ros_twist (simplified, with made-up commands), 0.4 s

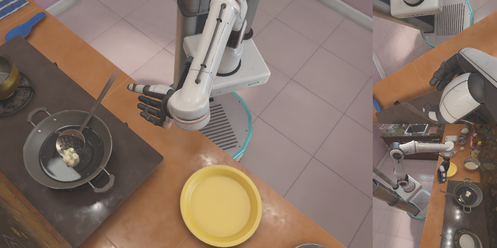R 278 -396 298, -71 -62 -34, -6 53 -85, 44, tips 22 34 176, 30 99 178, 6 99 178, -18 100 173, -39 103 155. Camera 826 -488 1122, -43 21 -88, 32 94 6

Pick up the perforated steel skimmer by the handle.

twist: {linear: {x: -0.040, y: -0.040, z: -0.017}, angular: {x: -0.04, y: 0.32, z: 0.26}}
gripper: {position: 0.044}
thumb: {thumb_x: 0.000, thumb_y: 0.000, thumb_z: 0.000}
index: {index_x: 0.000, index_y: 0.000, index_z: 0.000}
middle: {middle_x: 0.000, middle_y: 0.000, middle_z: 0.000}
ring: {ring_x: 0.000, ring_y: 0.000, ring_z: 0.000}
little: {little_x: 0.000, little_y: 0.000, little_z: 0.000}
